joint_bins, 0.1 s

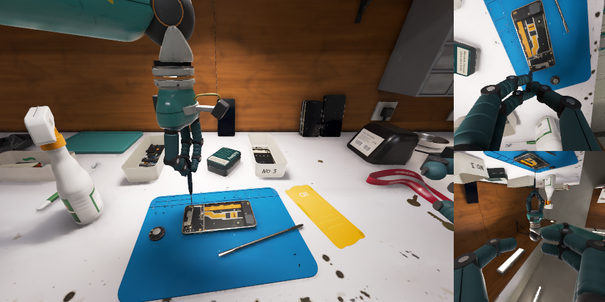R joints -15 49 3 120 -40 44 -5, 338 -223 932, 50 87 0, -87 50 -1, 33, tips 0 -26 130, 12 25 131, -12 24 131. L joints 86 41 -74 93 -98 84 -126, 475 76 864, 0 1 -100, -96 27 0, 0, tips 0 9 145, 12 -7 147, -12 2 144. Torso joints 470. Base. Head -1 29. Camera 198 -1 1047, 88 -1 -48, -1 -100 0

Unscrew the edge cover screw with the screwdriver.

128 128 128 128 128 128 128 68 128 128 128 128 128 128 128 128 128 127 128 129 129 127 129 157 0 128 128 128 128 128 128 128 128 128 128 128 128 128 128 128
